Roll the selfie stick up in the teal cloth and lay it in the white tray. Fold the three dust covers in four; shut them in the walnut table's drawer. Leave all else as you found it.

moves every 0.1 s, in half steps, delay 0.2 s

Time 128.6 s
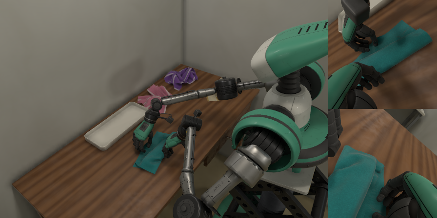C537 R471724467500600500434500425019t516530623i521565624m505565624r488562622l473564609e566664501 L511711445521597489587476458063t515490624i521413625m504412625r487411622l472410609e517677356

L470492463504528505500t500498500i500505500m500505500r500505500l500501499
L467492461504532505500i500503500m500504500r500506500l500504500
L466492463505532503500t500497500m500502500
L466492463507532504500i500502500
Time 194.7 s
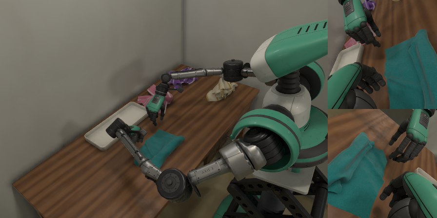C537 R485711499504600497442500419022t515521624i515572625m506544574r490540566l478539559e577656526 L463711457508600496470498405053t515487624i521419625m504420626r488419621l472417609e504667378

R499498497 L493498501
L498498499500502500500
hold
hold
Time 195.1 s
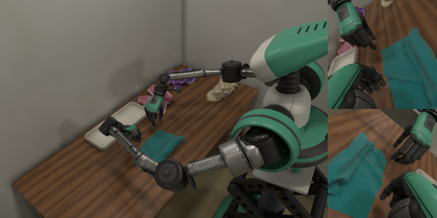C537 R484711498504600497442500418022t515521624i515572625m506544574r490540566l478539559e576656525 L460711457509599494461498408053t515487624i521419625m504420626r488419621l472417609e503666382

L500500500
hold
Lt500502500i499497501m500505498r500501500
Lt500510501i497488501m501521488r500513496l501507500
Lt501519500i496481500m501533469r501535477l504529493
Lt500521499i495481498m502529460r502538458l507543472
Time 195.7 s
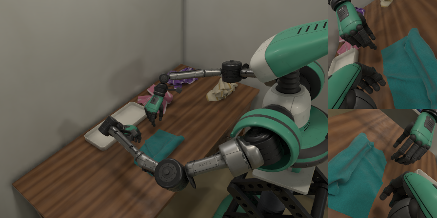C537 R484711498504600497442500418022t515521624i515572625m506544574r490540566l478539559e576656525 L460711457509599494461498408053t515488625i521417626m504423624r488420621l472417609e503666382

Lt501515497i497487497m501515467r503525455l505534456
Lt500508498l502513462
Lm500502493l500500481
Lm500500495l500500495
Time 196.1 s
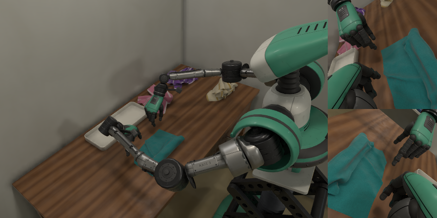C537 R484711498504600497442500418022t515521624i515572625m506544574r490540566l478539559e576656525 L460711457509599494461498408069t515510623i516396624m506456581r490461575l479462573e503666382

Lr500499496l500500496
Lm500499497
hold
hold
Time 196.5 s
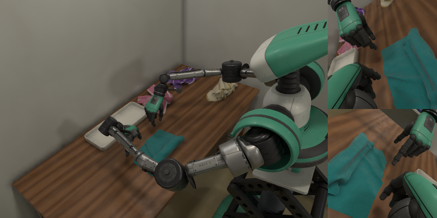C537 R484711498504600497442500418022t515521624i515572625m506544574r490540566l478539559e576656525 L460711457509599494461498408071t515513623i516397625m506457575r490460567l478461560e503666382

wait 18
R498502499 L502502501t500493502i500502501
R497506496 L502506501t500487502i499507501
R498508495 L503508502t500484501i499512500
R498508495 L503508504t500488500i500512500
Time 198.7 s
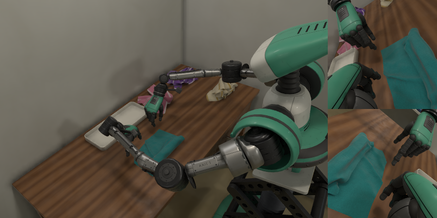C537 R484711498504600497442500418022t515521624i515572625m506544574r490540566l478539559e576656525 L460711457509599494461498408067t515509624i515398625m506456574r490460566l478461560e503666382

R499510493 L503510504t500490500i500510500
R499512493 L503512502t500489500i500512500
R499514493 L503516502t500487500i500512500
R499514493 L503516504t500489500i500511500
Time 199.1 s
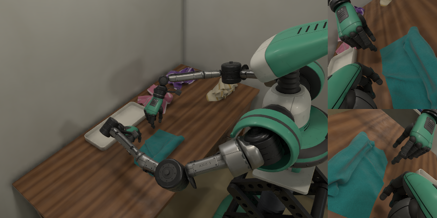C537 R484713497504600497442500418022t515521624i515572625m506544574r490540566l478539559e576657524 L461714458509599494461498408043t515493625i515413626m506456574r490460566l478461560e503667383

R497516494 L503518504t500500499i500502500
R497516494 L503518502t501492499i501510499m500500498r500500498l501500499
R499516493 L503518502t500499500i500504500m501500500r499500500l501500500
R498516495 L503516502t500497500m500500501
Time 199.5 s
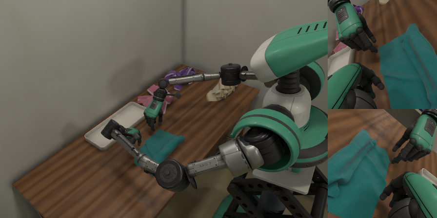C537 R483717495504600497442500418022t515521624i515572625m506544574r490540566l478539559e575659523 L462718459509599494461498408028t515483624i515424626m506456574r490460566l478461560e504668383

R499514497 L503514502t500497500i500504500m500500501r500500501
R499512497 L503514502t500487498i501513497m500500498r500499498l500500498
R499510497 L502512501t500499500i500499500m500500501r500499500l500501500
R499508497 L500508500m500500501r500500501l500500501
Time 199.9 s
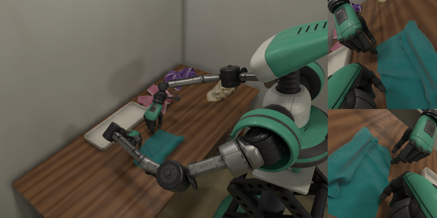C537 R483720494504600497442500418022t515521624i515572625m506544574r490540566l478539559e574660521 L462722459509599494461498408016t515476624i516433625m506457573r490460566l479461559e505670384

R501506498 L500506500r500500501l500500501
R500504500 L500506500
R500504500
hold
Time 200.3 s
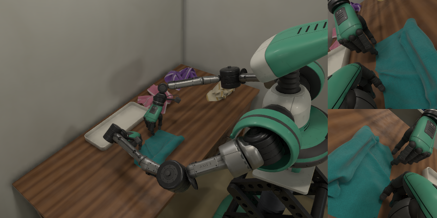C537 R483722494504600497442500418022t515521624i515572625m506544574r490540566l478539559e574661520 L462723459509599494461498408020t515478624i515428625m506457574r490460566l478461560e505670384

L500500500
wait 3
R502502501 L500502500
R502506501 L501506498
R500508500 L503510499
